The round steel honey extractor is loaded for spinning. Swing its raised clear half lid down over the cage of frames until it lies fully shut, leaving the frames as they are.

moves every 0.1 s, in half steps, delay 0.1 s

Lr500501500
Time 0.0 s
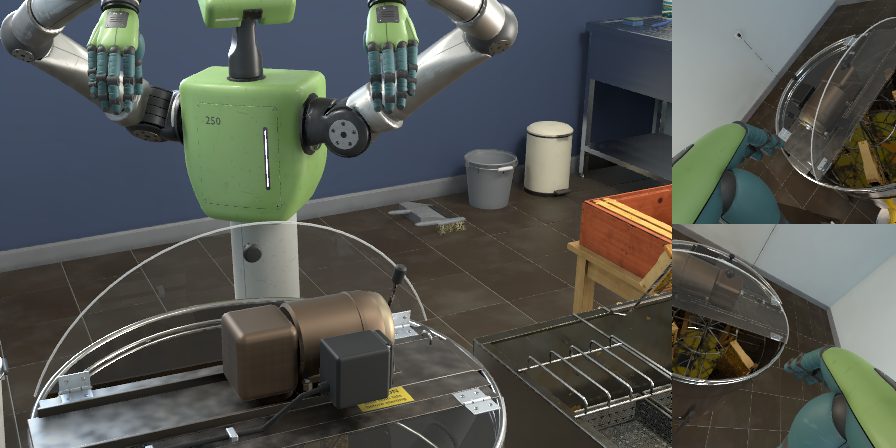C521 R414582615500600500501500400096t515488623i521606624m504606625r487607622l472604602e351568687 L513580601500600500498500600096t515512623i521394624m504394625r487393622l472396602e567569681

L504502501487506506500t500494501i500506501m500506500r500506500l500504502
L512502502468518514500t500489501i500511501m500512500r500512500l500509504
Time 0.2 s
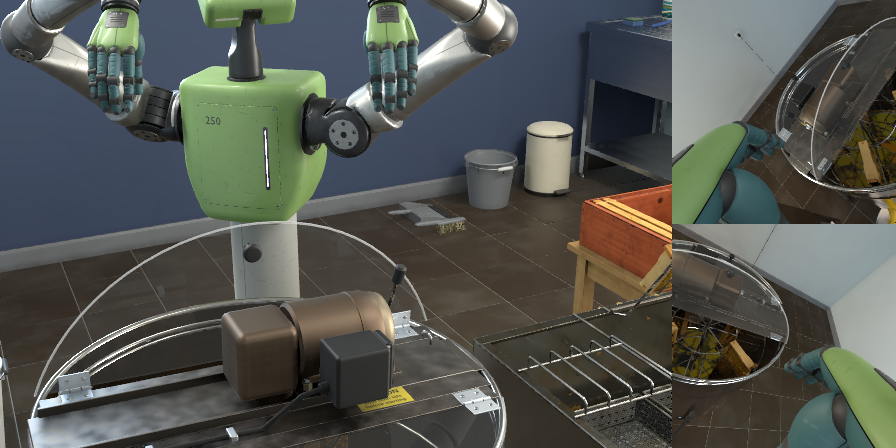C521 R413582615500600500501500400096t515488623i521606624m504606625r487607622l472604602e351568687 L513580601499600496500504600096t515511624i521396625m504395625r487395622l472397603e569571681

L518504502456524519500t500489501i500512501m500512500r500512500
L515506501455526521500t500488500i500512500m500512500r500512500
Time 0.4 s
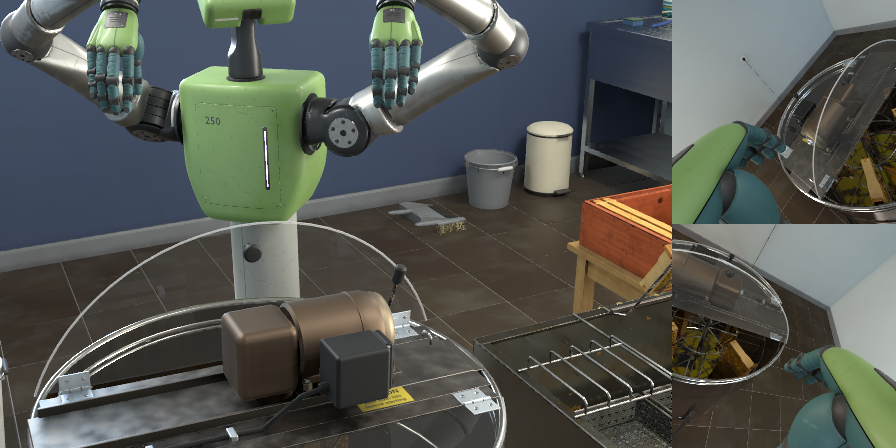C521 R414582615500600500502500400096t515488623i521606624m504606625r487607622l472604602e351568687 L515580601491598480508520598082t515502624i521405626m504405625r487404622l472403606e577582683

L510508495454528523500t500488500i500511500m500512500r500512500l501505503
L511508493454528523500t500488500i500511500m500512500r500512500l501510503
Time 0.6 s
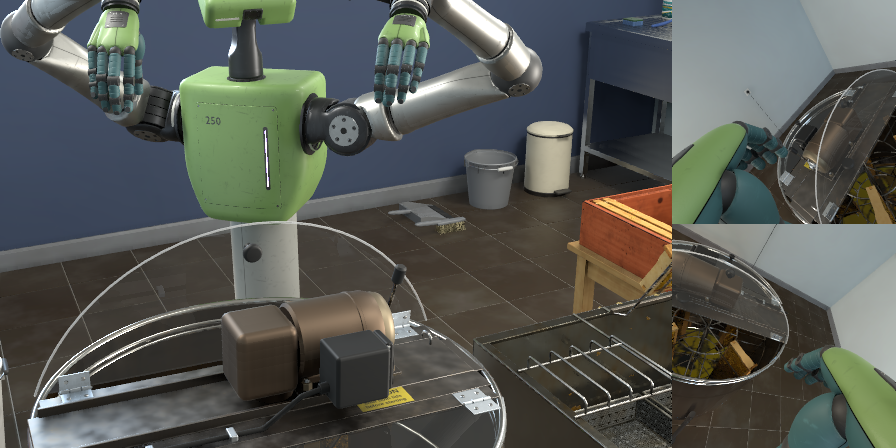C521 R413582615500600500501500400096t515488623i521606624m504606625r487607622l472604602e351568687 L515581600480592465516538591068t515495624i521413626m504412625r488412622l472405607e583597682

L508510488455528521500t500498500i500500499m500501500r500505500l501510502
L504512482455528521500t500487499i500506499m500503499r500505500l500509501
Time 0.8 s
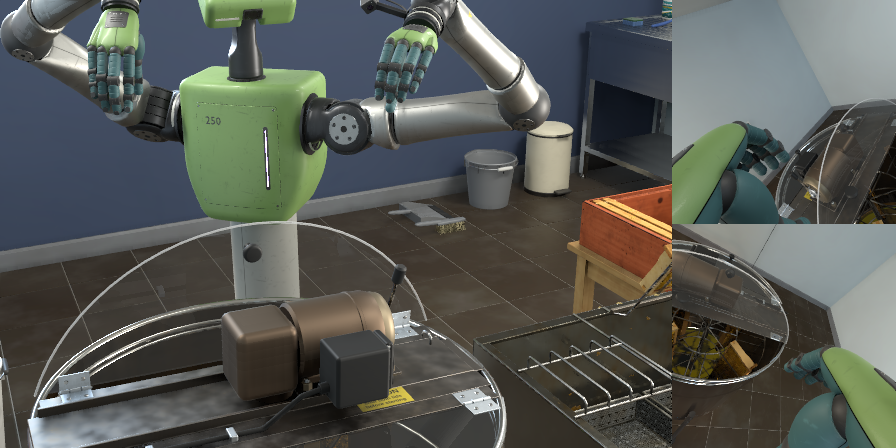C521 R414582615500600500501500400096t515488623i521606624m504606625r487607622l472604602e351568687 L516581598469583453521554581058t515490624i521417625m504417625r488418622l473414609e585614679

L500514475455530521500t500499500i500503500m500503500l500502500
L498516468457532521500t500497500i500505500m500505500r500503500l500503500
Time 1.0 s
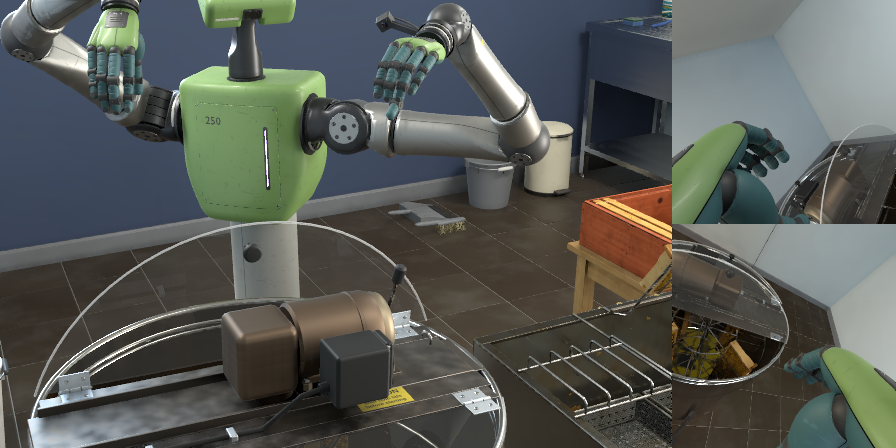C521 R414582615500600500501500400096t515488623i521606624m504606625r487607622l472604602e351568687 L515582596458571444525569568050t515484624i521420625m504418625r488420622l473417609e584629676

L489518456458534519500t500497500m500501500
L479520444460536518500t501480497i500510499m500503499
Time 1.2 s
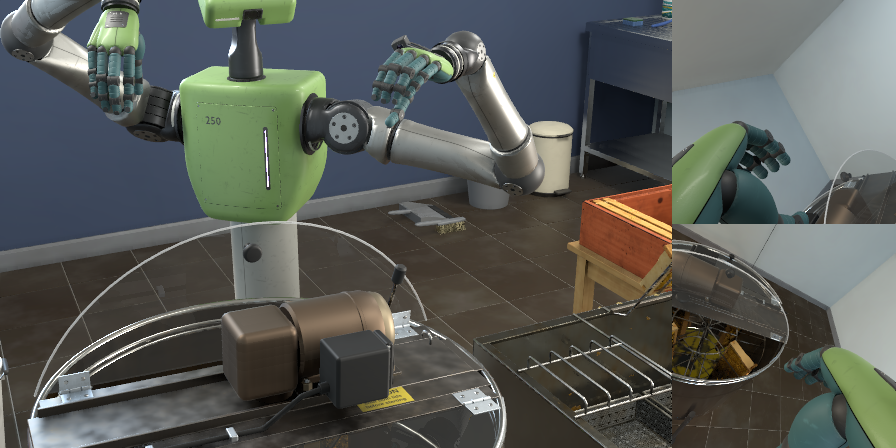C521 R414582615500600500501500400096t515488623i521606624m504606625r487607622l472604602e351568687 L514583591446558440528580553049t515485624i521421625m504420625r488421622l473418609e581640674

L471522431466534514500t500499500i500501500m500502500
L465522423476530509500t500505501e474510453
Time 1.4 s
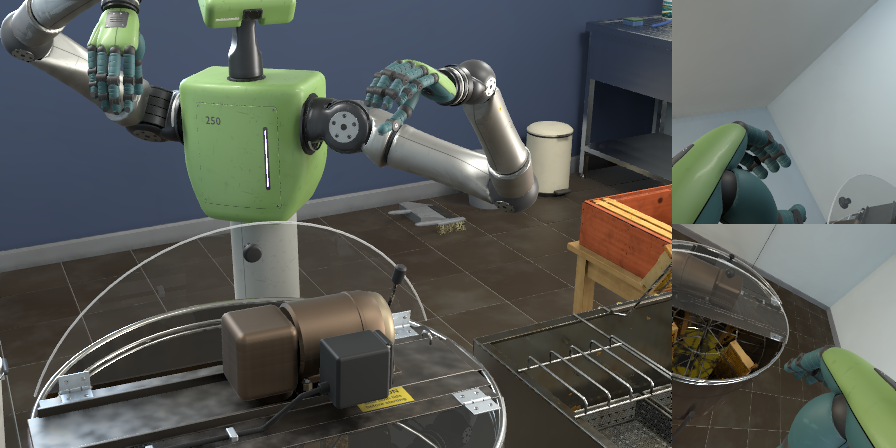C521 R414582615500600500501500400096t515488623i521606624m504606625r487607622l472604602e351568687 L510585584435547441529588538035t516474623i521426625m504421625r488421622l473419609e578645671

L460522419484528503500e460506431
L455520421492524497500t500505500
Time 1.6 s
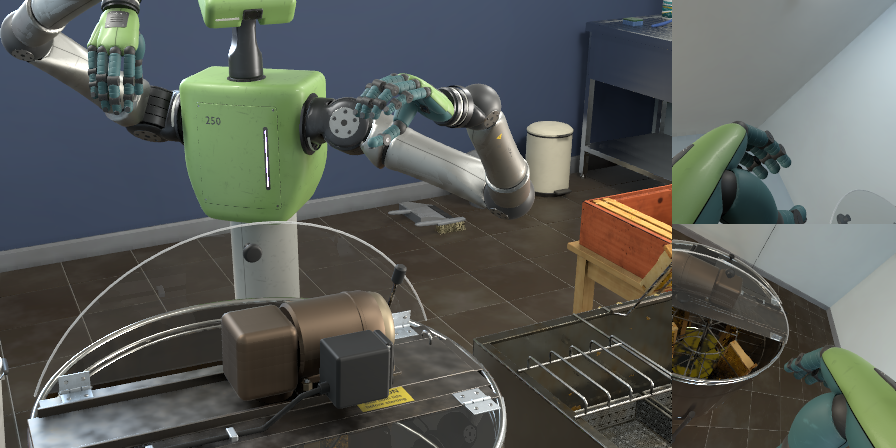C521 R414582615500600500501500400096t515488623i521606624m504606625r487607622l472604602e351568687 L506587575428543446531590529046t515483625i521423625m504422625r488421622l473419609e574646664

L447520421501520492500
L442520417509518486500
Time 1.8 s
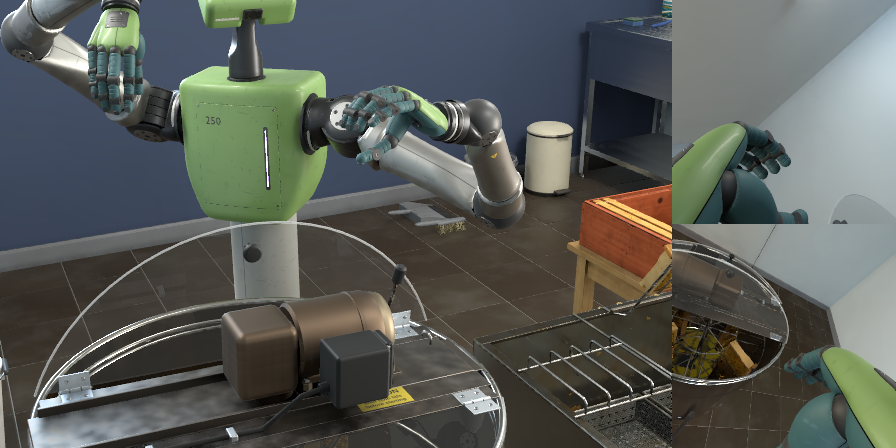C521 R414582615500600500501500400096t515488623i521606624m504606625r487607622l472604602e351568687 L500590567425545452536589526048t515485624i521422625m504422625r488421622l473419609e567646653

L439520414515516482500
L434522414521514475500
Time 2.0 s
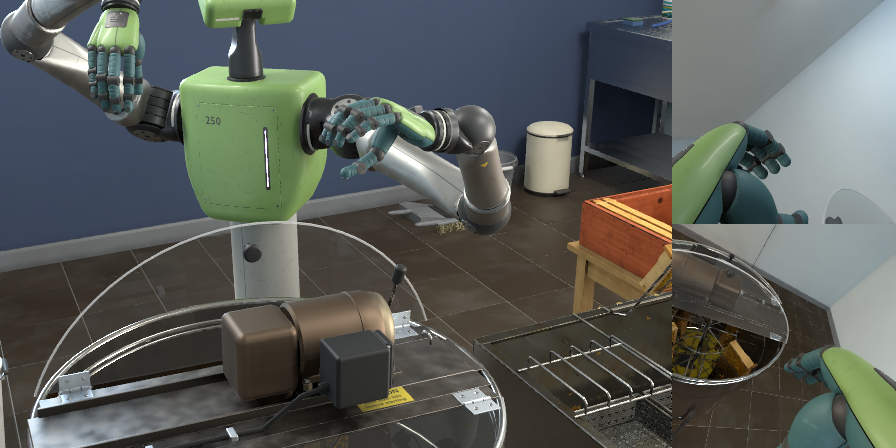C521 R414582615500600500501500400096t515488623i521606624m504606625r487607622l472604602e351568687 L493592557425552459544585528048t515485624i521422625m504422625r488421622l473419609e557643643

L433524416525512470500
L440522422525512470500
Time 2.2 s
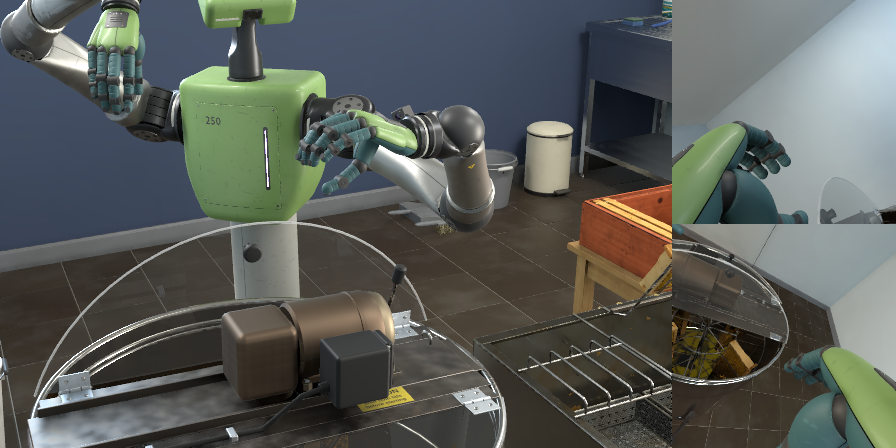C521 R414582615500600500501500400096t515488623i521606624m504606625r487607622l472604602e351568687 L486595549429563469554577533048t515485624i521422625m504422625r488421622l473419609e548635634

L445524431524512474500
L457524447518514479500
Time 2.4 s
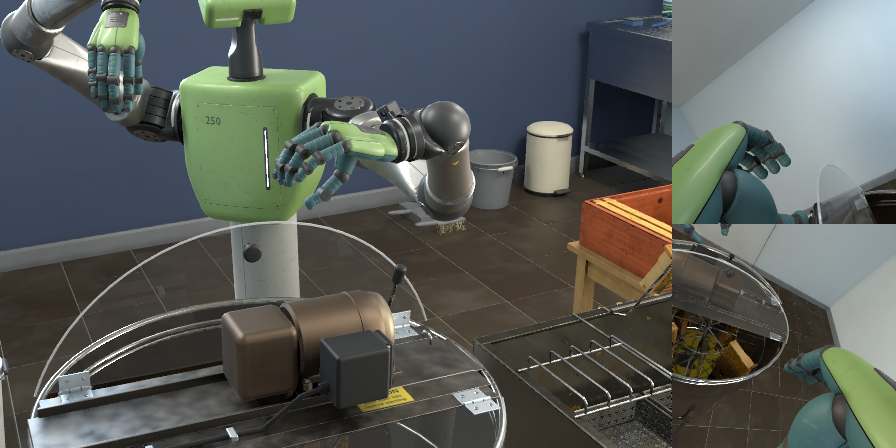C521 R414582615500600500501500400096t515488623i521606624m504606625r487607622l472604602e351568687 L480598541434572479563568537048t515485624i521422625m504422625r488421622l473419609e537626627

L465524459511514485500
L476518471508510490500
